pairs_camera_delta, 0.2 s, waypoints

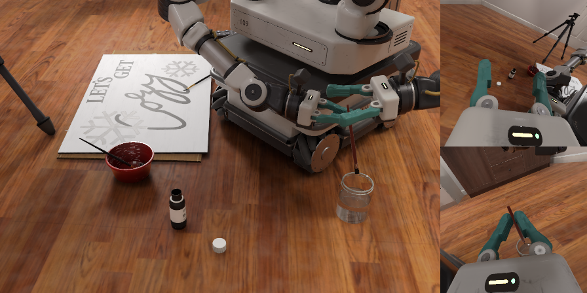R 257 -62 1002, 92 25 -30, -40 55 -73, 3. L 209 -73 857, -99 16 3, -8 -65 76, 72. Camera 798, -1 -81 -59

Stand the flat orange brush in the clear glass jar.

R: position x=+10 y=+2 z=-3 rotation rx=-0.3 ry=-1.8 rz=+0.0 grip=-3 | L: position x=+0 y=+0 z=+0 rotation rx=-0.1 ry=+0.0 rz=+0.0
